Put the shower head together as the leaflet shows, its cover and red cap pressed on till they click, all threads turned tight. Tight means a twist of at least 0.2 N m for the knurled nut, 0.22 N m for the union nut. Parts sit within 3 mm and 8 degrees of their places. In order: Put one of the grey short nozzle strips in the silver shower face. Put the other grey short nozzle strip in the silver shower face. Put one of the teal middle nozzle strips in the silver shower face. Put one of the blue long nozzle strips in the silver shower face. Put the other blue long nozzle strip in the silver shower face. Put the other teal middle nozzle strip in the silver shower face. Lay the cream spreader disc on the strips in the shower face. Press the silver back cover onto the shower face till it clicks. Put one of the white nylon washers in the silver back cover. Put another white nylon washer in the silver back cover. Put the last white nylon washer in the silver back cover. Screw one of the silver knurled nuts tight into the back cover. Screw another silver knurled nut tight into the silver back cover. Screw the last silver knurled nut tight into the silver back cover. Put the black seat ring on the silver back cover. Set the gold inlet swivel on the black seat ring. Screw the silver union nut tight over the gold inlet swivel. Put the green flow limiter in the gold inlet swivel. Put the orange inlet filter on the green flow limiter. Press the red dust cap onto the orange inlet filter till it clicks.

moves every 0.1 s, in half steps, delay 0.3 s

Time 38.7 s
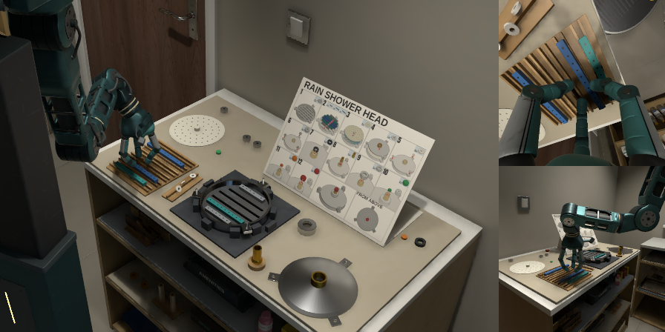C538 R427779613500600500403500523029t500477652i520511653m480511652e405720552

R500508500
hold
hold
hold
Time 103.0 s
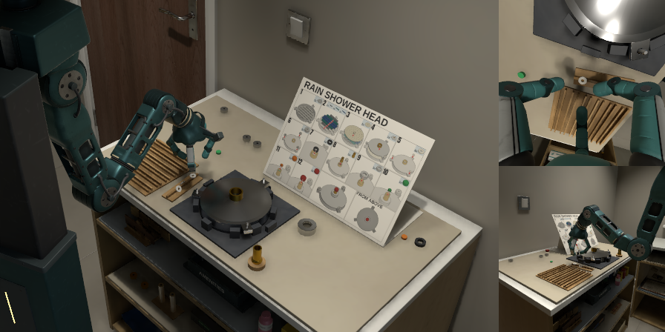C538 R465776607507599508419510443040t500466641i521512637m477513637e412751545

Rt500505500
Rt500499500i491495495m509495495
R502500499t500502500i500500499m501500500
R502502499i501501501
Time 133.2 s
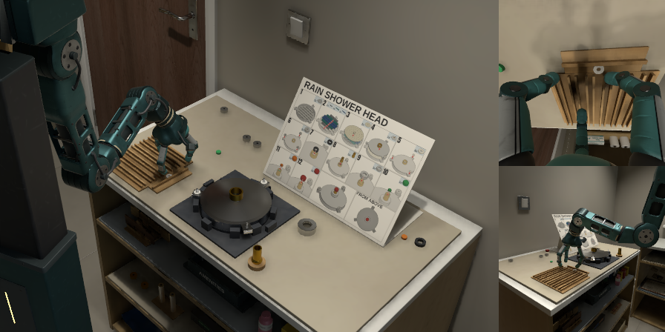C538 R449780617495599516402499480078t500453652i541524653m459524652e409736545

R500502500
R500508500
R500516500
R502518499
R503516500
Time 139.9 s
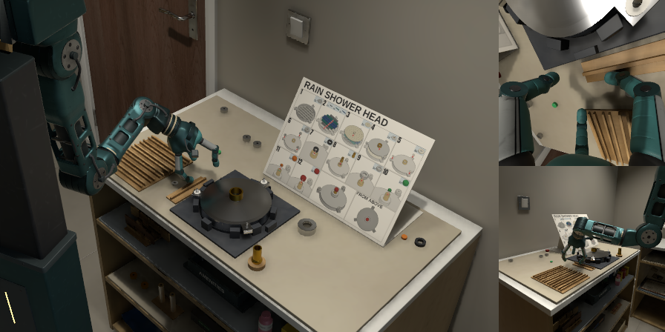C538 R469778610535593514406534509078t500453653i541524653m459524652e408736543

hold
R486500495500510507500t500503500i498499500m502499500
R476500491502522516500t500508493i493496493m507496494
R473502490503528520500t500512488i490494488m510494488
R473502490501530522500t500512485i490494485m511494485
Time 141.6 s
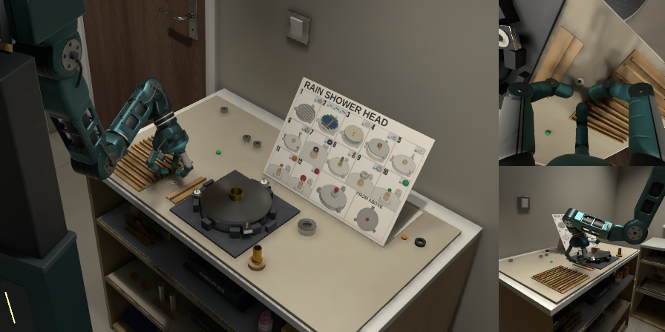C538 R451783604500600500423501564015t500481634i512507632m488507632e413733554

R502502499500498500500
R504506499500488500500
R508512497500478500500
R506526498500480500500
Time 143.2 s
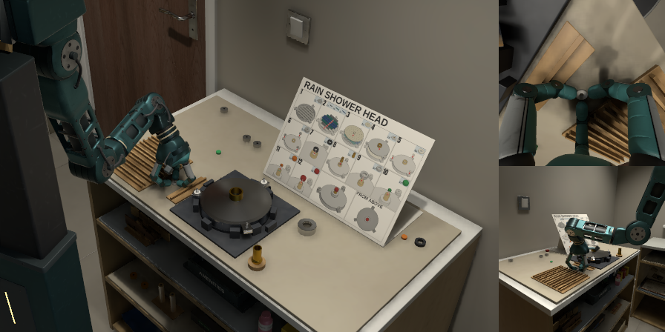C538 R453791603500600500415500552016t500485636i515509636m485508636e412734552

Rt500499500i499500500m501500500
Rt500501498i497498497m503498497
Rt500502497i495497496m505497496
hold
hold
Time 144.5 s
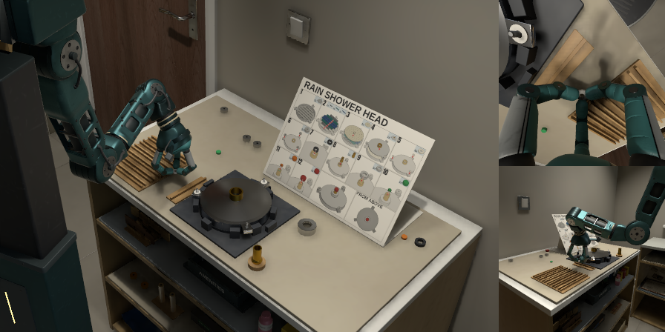C538 R456776600500600500415500553012t500486636i513507637m488507637e413734551

R576498421499508498500
R577498423499508498500
R577498423499508498500
R576498421499506498500
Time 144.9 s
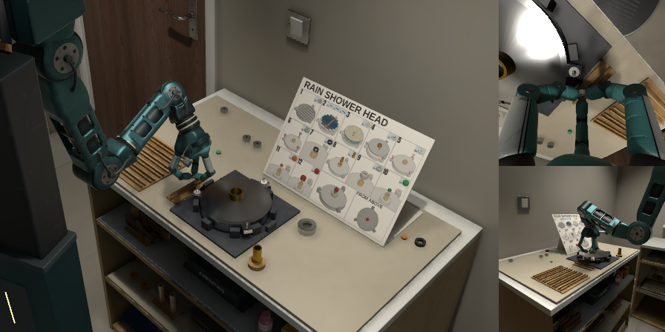C538 R472773583499600501418499557012t500486636i513507637m488507637e416735546

R577496420499506498500
R577498423500508500500
R573502428500506500500
R562508436500506497500
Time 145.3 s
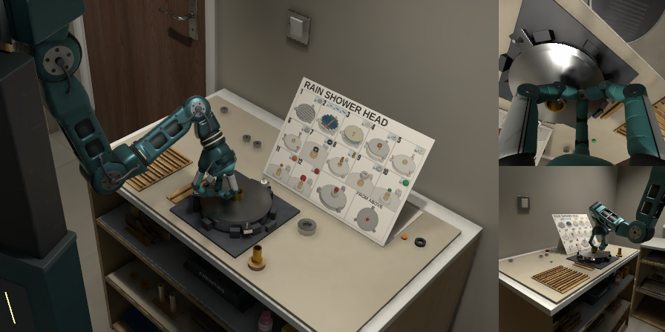C538 R488772566499600500421499562012t500486636i513507637m488507637e422734543

R539518458
R518526481499502498500
R505520496
hold
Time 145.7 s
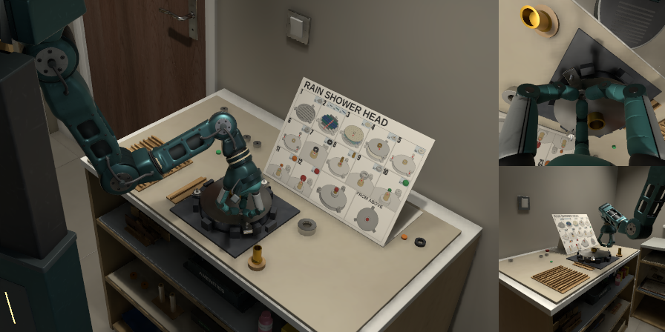C538 R503773550499600501425499566012t500486636i513507637m488507637e430732541

hold
hold
R500504500
R500508500
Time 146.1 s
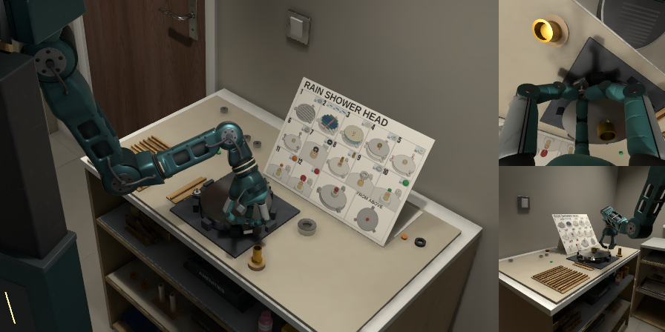C538 R504776549500600501425499566012t500486636i513507637m488507637e430732541

R500508500
R498506501
hold
R499502498
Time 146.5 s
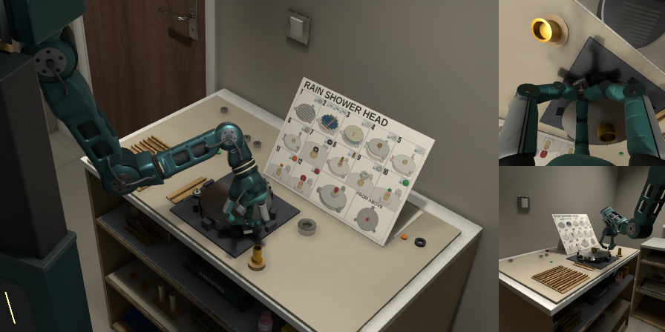C538 R504778549500600501425499566012t500486636i513507637m488507637e429732541

R500500497
R502500496
R503500500
hold
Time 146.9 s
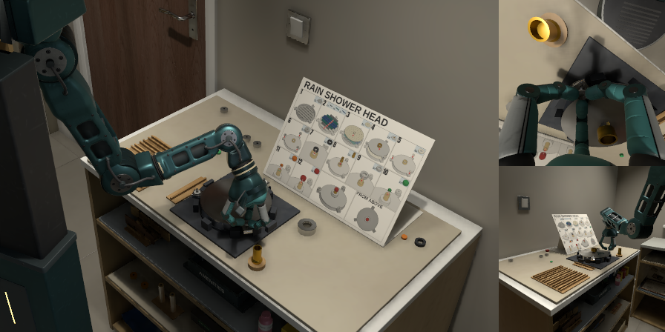C538 R504778549500600501425499566012t500486636i513507637m488507637e429733541

R501502502
R500502503
R498502501
R499502498
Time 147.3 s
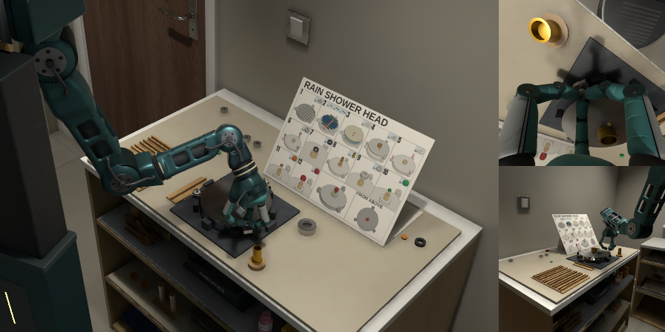C538 R504778549500600501425499566012t500486636i513507637m488507637e429732541

R499504498
R500506500
hold
hold
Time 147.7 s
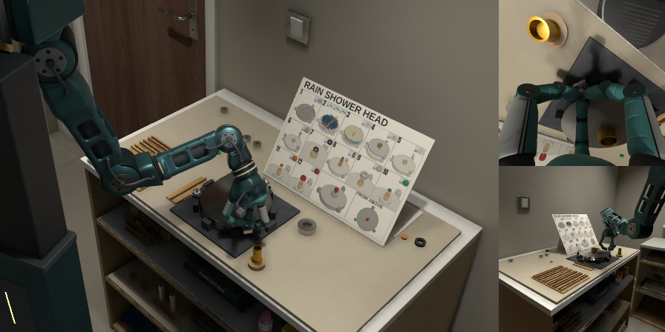C538 R504779549500600501425499566012t500486636i513507637m488507637e429733541

hold
Rt500501499i498499498m502499498
Rt500499500i499500500m501500500
Ri501501500m499501500
Rt500498500i502501500m498501500
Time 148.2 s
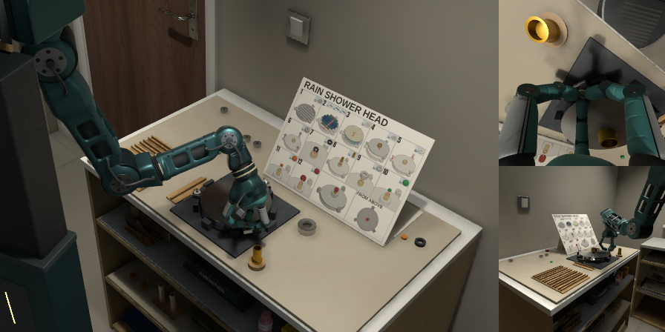C538 R504779549500600501425499566012t500486636i513507637m488507637e429733541

Rt500497500i503502500m497502500
Rt500492500i507504500m493504500
Rt500492500m493504500
hold
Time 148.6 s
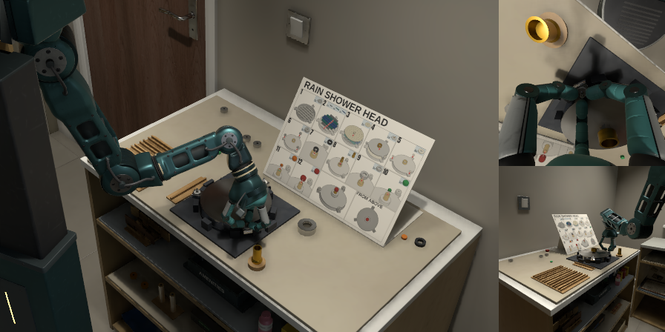C538 R504779549500600501425499566016t500484636i514508636m486508637e429733541

hold
hold
hold
hold
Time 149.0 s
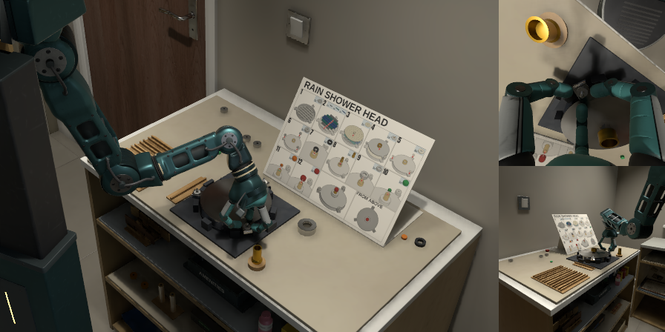C538 R504779549500600501425499566031t500476636i520512637m479512637e429733541

R500486500
R500474503
R500470523500496500500
R499474546500490500500
R500480570500486500500
R500484590500484500500
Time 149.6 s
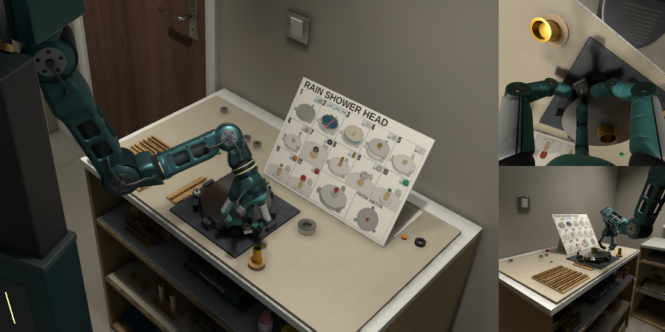C538 R504776550500600501425499566031t500476636i520512637m479512637e430732542

R499488598500484500500
R500488597500484500500
R499488596500482500500
R498488594500482500500
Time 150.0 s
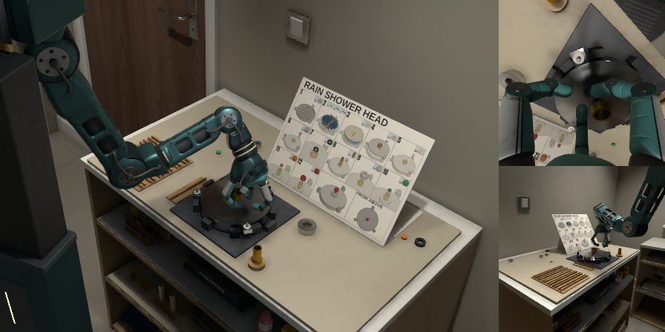C538 R504772567500600500418500557031t500476636i520512637m479512637e433730549

R499488588500484500500
R500490580503486500500
R500492560503490500500
R499494538500494500500
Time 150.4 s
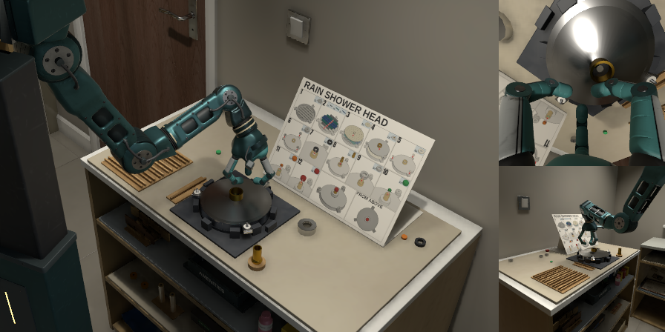C538 R504769590500600499411500545031t500476636i520512637m479512637e437725559

R499498518500496500500
R499500506
hold
hold
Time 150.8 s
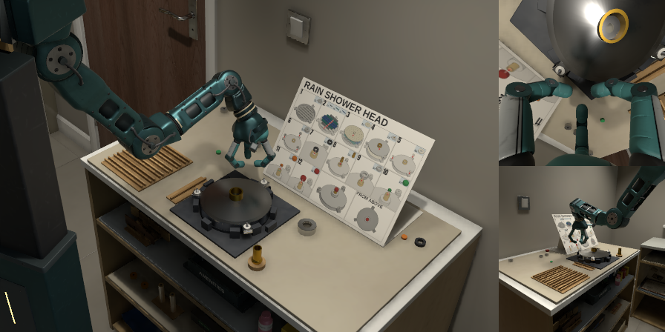C538 R504768599500600499408500540031t500476636i520512637m479512637e439722564

hold
B500500504
B500500512
B499500522
R498500501 B498500531
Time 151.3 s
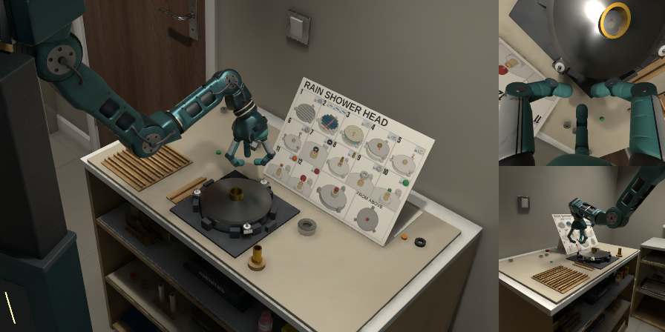C538 R504768600500600500408500539031t500476636i520512637m479512637e439722564

B498500539
B499500546
B498500553
R500500503 B498500559
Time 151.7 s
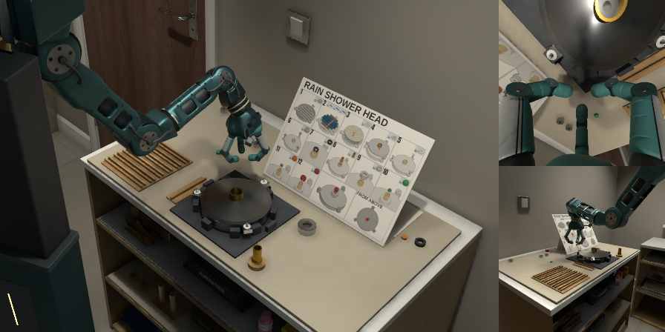C538 R497768607500600500405500532031t500476636i520512637m479512637e434722567

B498500565
B497500570
B497500574
B497500577
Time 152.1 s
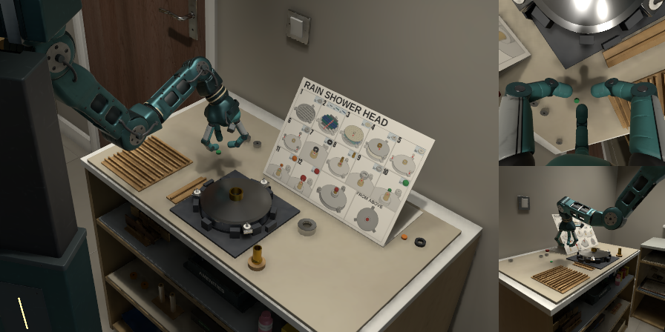C538 R477768624500600500401500513031t500476636i520512637m479512637e424722572

R499500498 B497500580
B497500581
B497500581
B497500580
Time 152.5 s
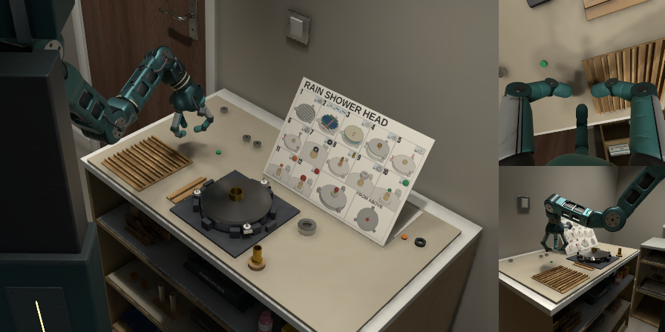C538 R452768637500600500400500493031t500476636i520512637m479512637e409722576

B497500579
B497500577
B497500573
B497500567
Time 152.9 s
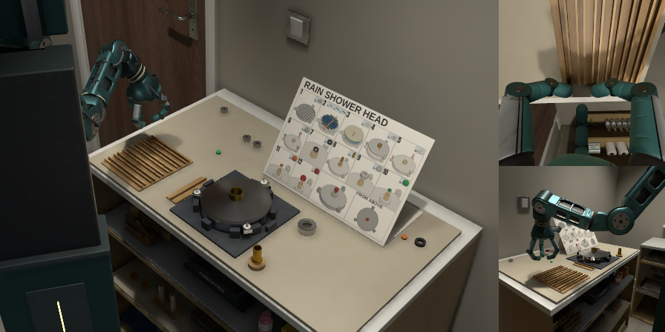C538 R420768646500600500405500469031t500476636i520512637m479512637e393722576

B498500562
B498500557
B498500550
B498500543
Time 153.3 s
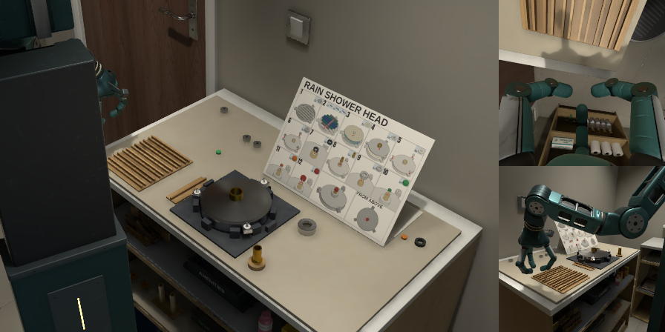C538 R391768647500600500414500449031t500476636i520512637m479512637e380722573

B499500534
R503500500 B499500526
B499500517
R503500500 B499500509
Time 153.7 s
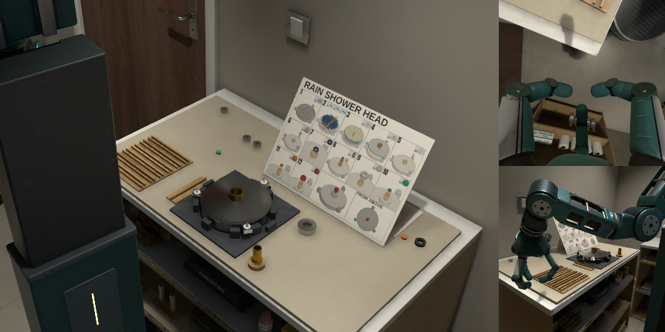C538 R371768644500600500422500437031t500476636i520512637m479512637e372722569

B505500502
B518500500
B533500499
B545500499
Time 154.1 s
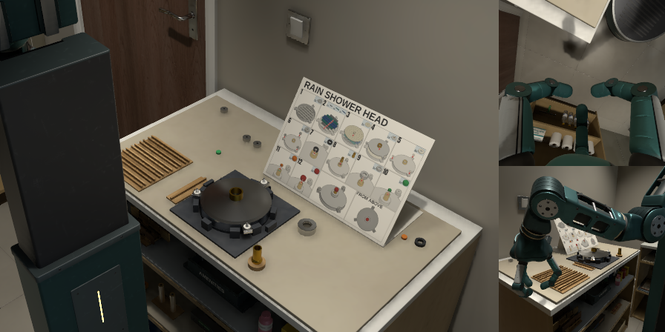C538 R365767642500600500425500433031t500476636i520512637m479512637e370723569

R492506509 B551500500
B551500500
B544500500
B531500500
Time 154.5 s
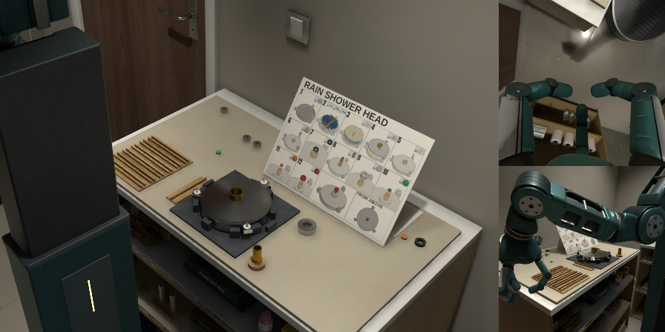C538 R355767653500600500425500433031t500476636i520512637m479512637e358723582

B514500500
B503500497
B499500491
B500500483
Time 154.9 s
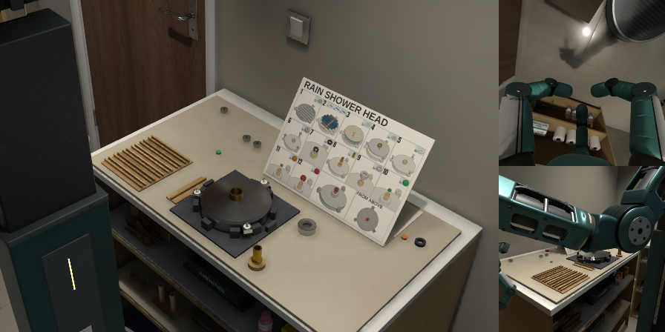C538 R343768667500600499425500433031t500476636i520512637m479512637e348722592

B501500475
B502500467
R500502503 B503500460
B503500453
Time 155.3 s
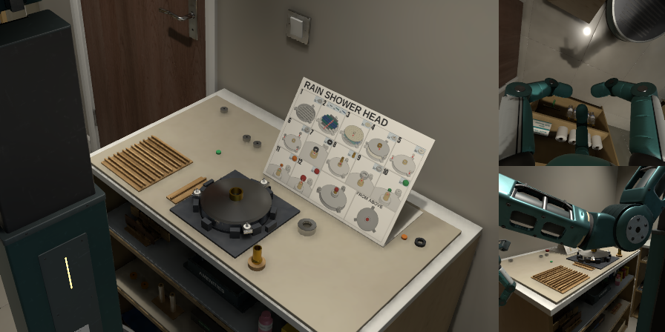C538 R350767667500600500422500437031t500476636i520512637m479512637e351723594

R504498499 B504500447
B504500442
B504500436
B504500432
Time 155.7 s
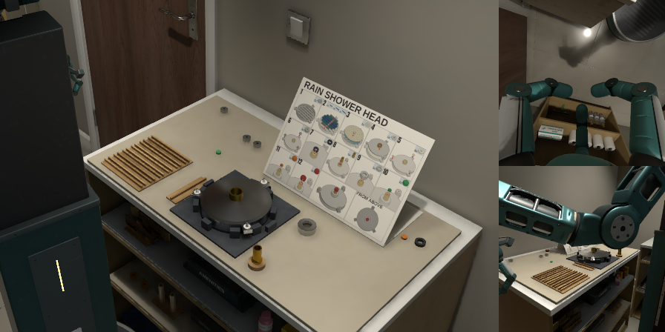C538 R365768671500600500415500447031t500476636i520512637m479512637e359722597

B505500428
R502500499 B505499425
B505499420
B505499419
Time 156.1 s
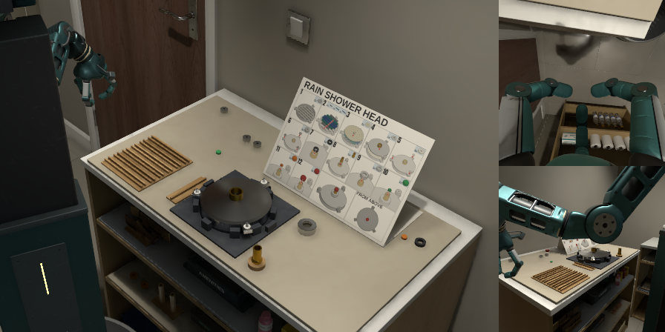C538 R392768671500600500407500464031t500476636i520512637m479512637e372722601

B506499418
B506499418
B505499417
B505499419
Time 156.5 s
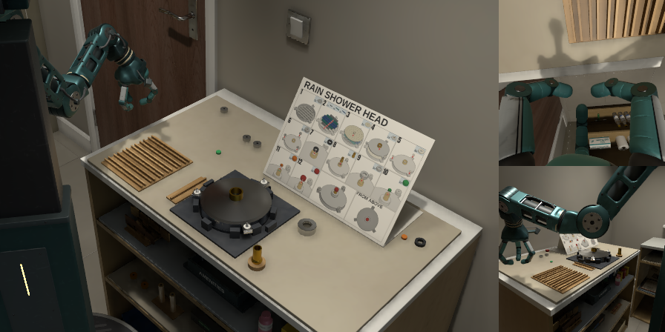C538 R424768665500600500401500488031t500476636i520512637m479512637e388722601

B505499421
B505499424
B505499426
B504499430
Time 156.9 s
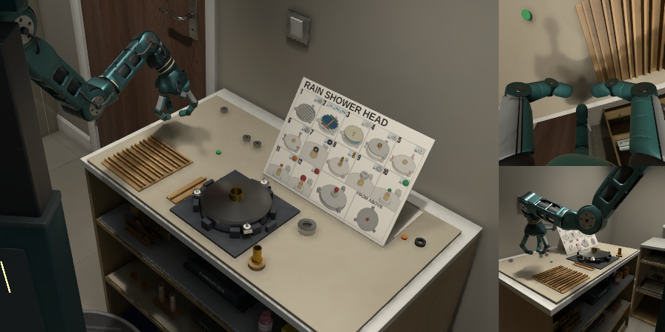C538 R455768650500600500401500513031t500476636i520512637m479512637e403722598

B504499436
B504499440
B503500446
B503500452
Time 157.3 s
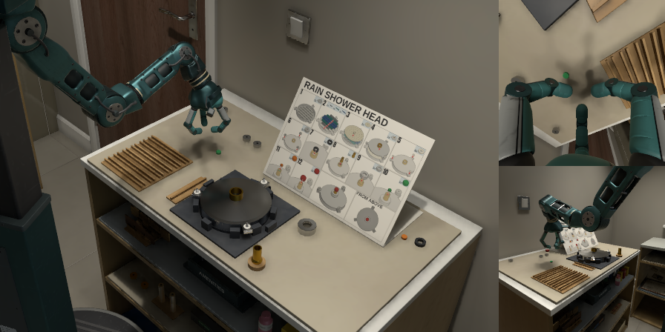C538 R478768632500600500406500535031t500476636i520512637m479512637e416722592

R498498501 B503500458
B502500465
B501500472
R498500501 B501500480
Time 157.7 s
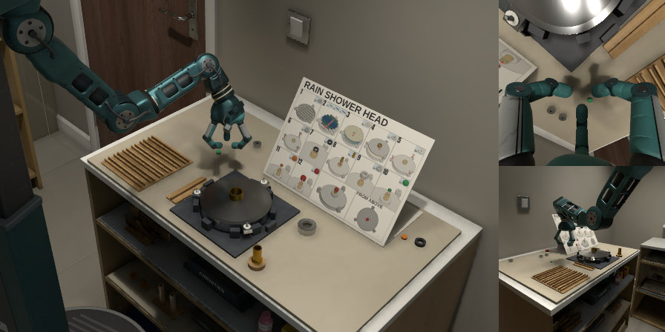C538 R492768614500600500414500551031t500476636i520512637m479512637e423722587

B501500488
B500500495
hold
hold
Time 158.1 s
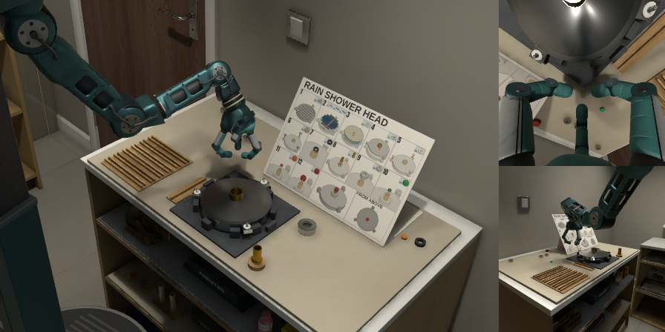C538 R497768607500600500417500556031t500476636i520512637m479512637e426722584

hold
Rt500498503i502501502m498501502
Rt500485512i513508511m487507511
Rt500465518i532519518m468518518
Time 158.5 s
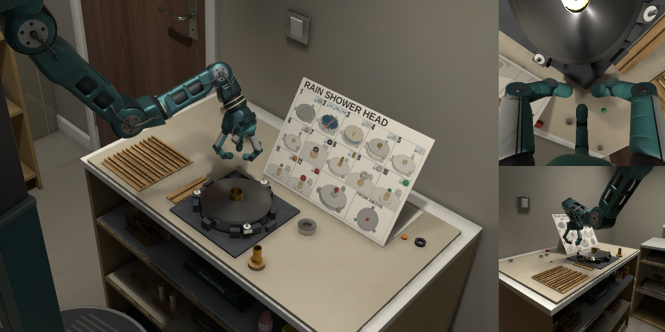C538 R497768606500600500417500556031t500476636i520512637m479512637e426722584

Rt500454514i545526514m455526514
Rt500456504i540523504m460523504
Rt500472498i524514498m476514498
hold
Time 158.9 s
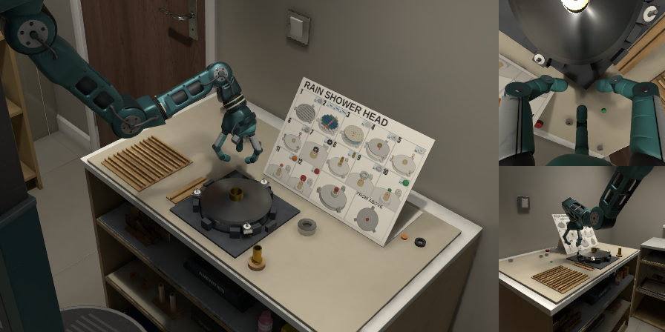C538 R497768606500600500417500556078t500452652i541524652m459524652e426723584

hold
Rt500499500
hold
R502496506t500511500i495497500m505497500
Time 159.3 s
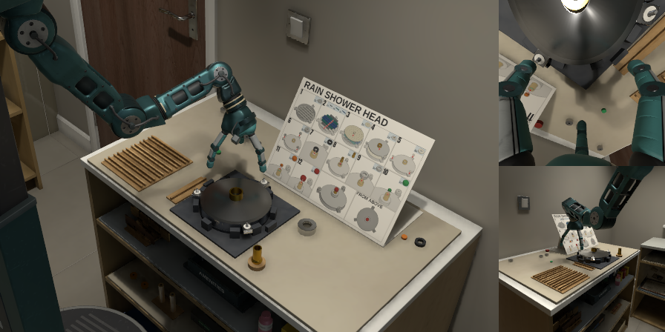C538 R497768606500600500417500556148t500416652i573542653m427542653e426723584

R505492516500498500500t500513500i490494500m510494500
R508486527500494500500t500511500i490494500m510494500
R511482534500494500500t500507500i491495500m509495500
R512476543500492500500t500505500i491495500m509495500
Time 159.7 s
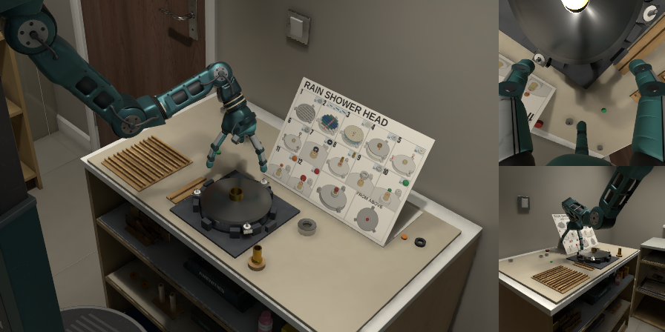C538 R497767607500600500417500556143t500422653i570540653m430540653e427722585

R514474549500490500500t500505500i491495500m509495500
R516470555500490500500t500505500i491495500m509495500
R517468557500490500500t500507500i491495500m509495500
R519468558500490500500t500507500i491495500m509495500
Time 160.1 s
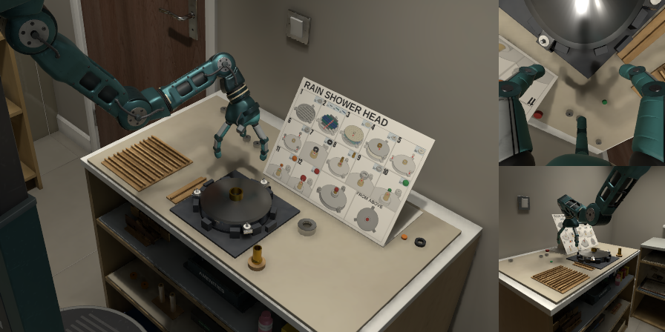C538 R500763615500600500414500552117t500432653i558533653m442533653e431717590

R518468561500490500500t500508500i490494500m510494500
R517468560500490500500t500508500i490494500m510494500
R519468558502490499500t500508500i490494500m510494500
R519468558502490499500t500508500i490494500m510494500
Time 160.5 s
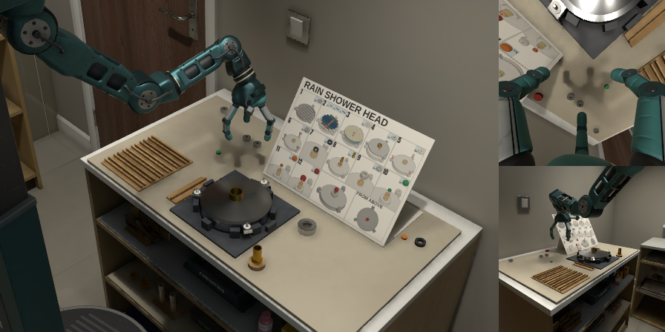C538 R504756628499600499411500545096t500440653i547527653m453527653e437708599

R516468555500490500500t500508500i489494500m511494500
R513472548500490500500t500512500i489494500m511494500
R514478542502492499500t500512500i495497500m505497500
R512482536502494499500t500512500i495497500m505497500
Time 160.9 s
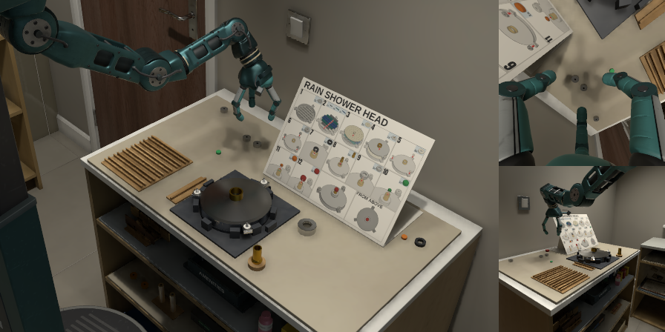C538 R508749641499600499407500538071t500450653i535520653m465520653e442695607

R509484526500496500500t500509499i498499499m502499499
R505490516t500511496i483490493m517490493
R503496508t500502500i499499500m501499500
Rt500503500i496498499m504498499
